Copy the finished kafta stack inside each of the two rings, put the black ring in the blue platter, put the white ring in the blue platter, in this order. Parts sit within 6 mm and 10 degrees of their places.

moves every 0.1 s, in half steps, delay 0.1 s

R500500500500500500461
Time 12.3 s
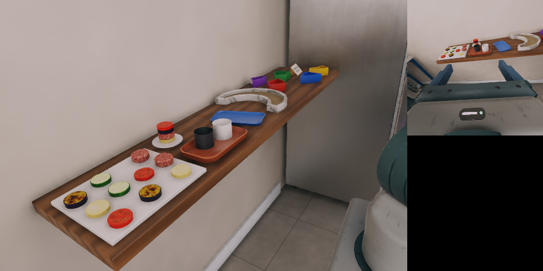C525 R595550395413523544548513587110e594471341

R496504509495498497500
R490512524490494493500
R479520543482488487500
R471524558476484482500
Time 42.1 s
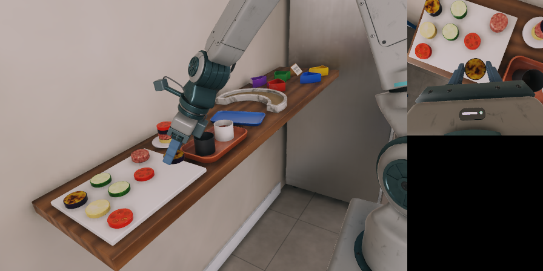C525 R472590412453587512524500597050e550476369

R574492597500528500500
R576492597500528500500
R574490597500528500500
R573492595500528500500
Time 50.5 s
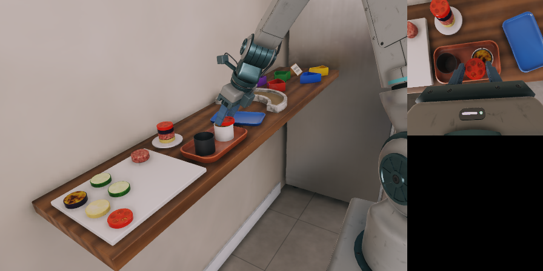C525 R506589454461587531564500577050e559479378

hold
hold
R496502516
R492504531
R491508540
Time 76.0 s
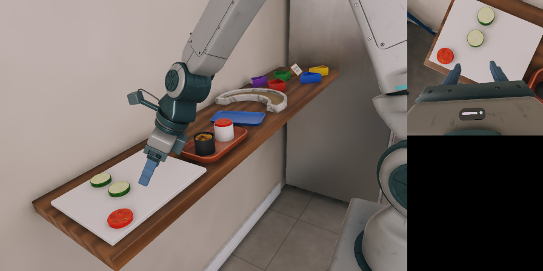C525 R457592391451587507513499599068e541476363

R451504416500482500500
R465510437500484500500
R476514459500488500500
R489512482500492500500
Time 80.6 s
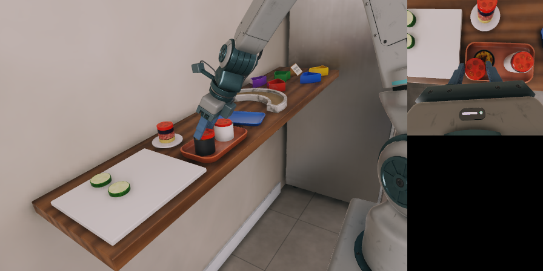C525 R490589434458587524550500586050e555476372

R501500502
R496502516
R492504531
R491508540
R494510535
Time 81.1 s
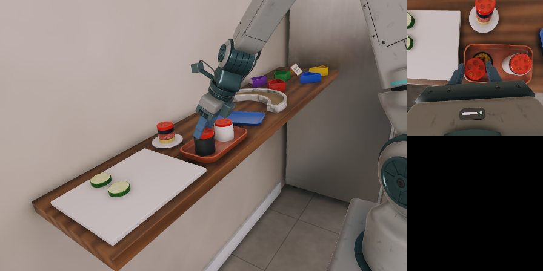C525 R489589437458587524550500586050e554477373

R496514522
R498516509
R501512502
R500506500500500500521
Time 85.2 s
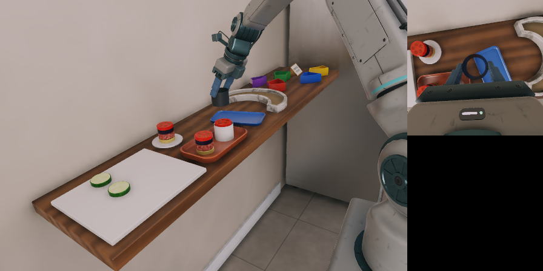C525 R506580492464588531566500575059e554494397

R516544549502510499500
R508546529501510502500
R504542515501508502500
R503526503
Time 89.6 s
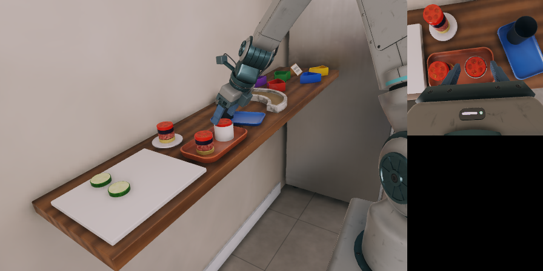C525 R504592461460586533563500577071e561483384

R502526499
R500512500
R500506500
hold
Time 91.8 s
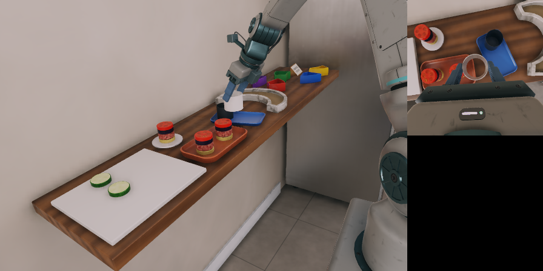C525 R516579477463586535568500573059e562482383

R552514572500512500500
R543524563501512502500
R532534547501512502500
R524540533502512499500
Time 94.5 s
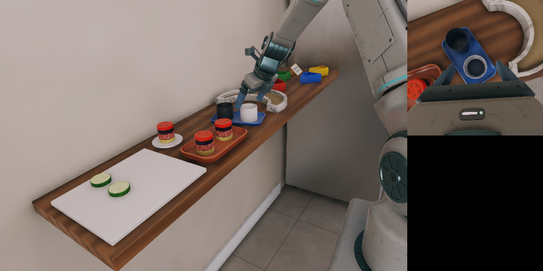C525 R529592494468586541579500561100e564494398

R528436467
R533434457
R538436452
R533446457
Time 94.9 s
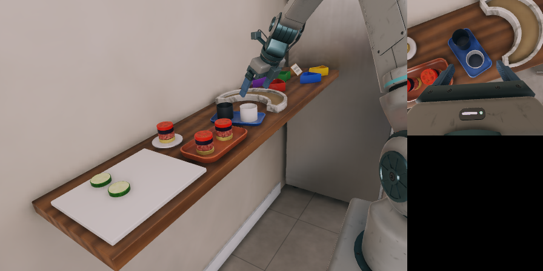C525 R534579488468586541579500561100e567485388

R526462468
R513480482
hold
hold
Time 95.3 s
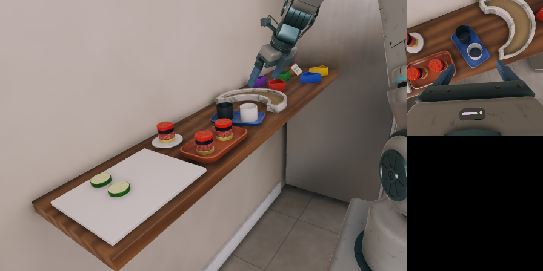C525 R540570481468586541579500561100e569480379

hold
hold
hold
hold
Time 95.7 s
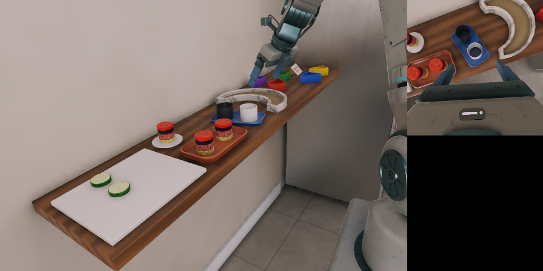C525 R540570481468586541579500561100e569479379

hold
hold
hold
hold
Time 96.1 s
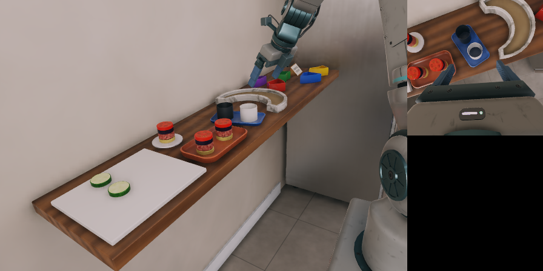C525 R540570481468586541579500561100e569479379

hold
hold
hold
hold
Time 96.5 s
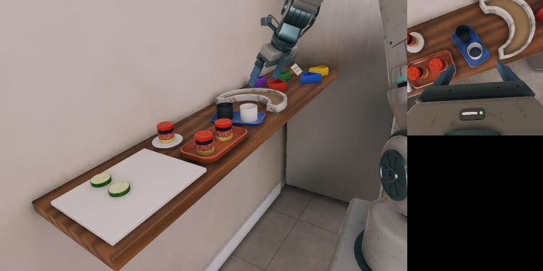C525 R540570481468586541579500561100e569479379

done
